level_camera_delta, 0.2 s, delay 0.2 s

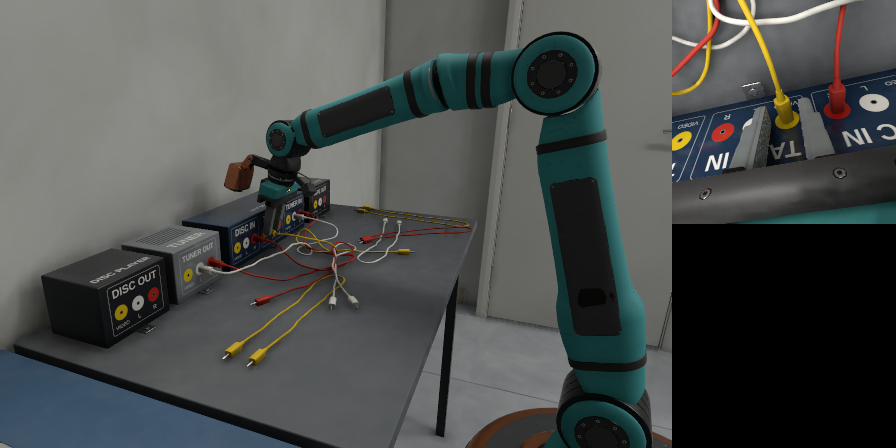R -156 334 1054, -23 97 9, -38 0 -93, 28. Camera 1198, 0 29 96, 100 -1 0

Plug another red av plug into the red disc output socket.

R512473462501484500500
